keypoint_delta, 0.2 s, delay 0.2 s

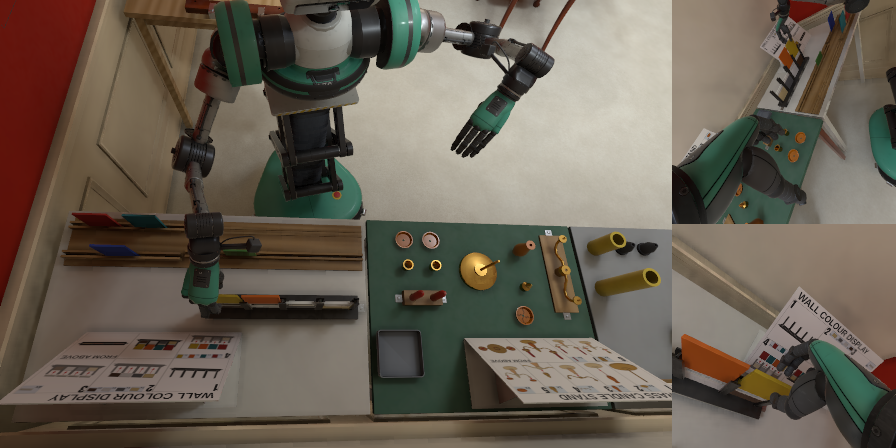R -194 890 141, -2 100 -2, -12 -2 -99, 33, tips 15 23 124, 24 71 125, 7 71 125, -10 40 63, -22 39 57. L 429 776 556, -1 100 0, 64 1 77, 90, tips 15 6 125, 21 -99 125, 4 -99 125, -12 -100 122, -28 -100 105. Base. Camera 1083, 10 93 35, 99 -10 0

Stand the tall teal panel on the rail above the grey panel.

R440482554500501505502501496t500500500i499500500m500500500r500500503l501500502 L500500500503500504497500497t500500500i500500500m500500500r500500500l500500500 B500500500
